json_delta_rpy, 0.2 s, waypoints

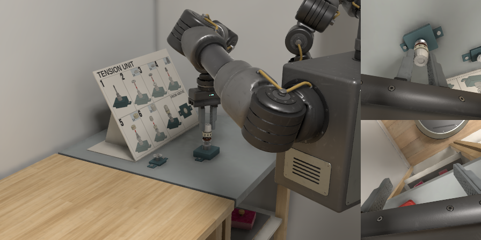R 306 -125 191, -10 -10 -99, -10 99 -9, 110. L 583 -9 98, 0 0 -100, 24 97 0, 24. Camera -559 951 637, 76 -57 -33, -60 -80 1

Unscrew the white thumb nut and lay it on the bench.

{"right": {"position": {"x": -0.4, "y": 0.1, "z": 0.0}}, "left": {"position": {"x": 0.1, "y": -0.1, "z": 2.7}, "rotation": {"roll": 0.4, "pitch": -0.3, "yaw": 6.5}, "grip": 0.00}}
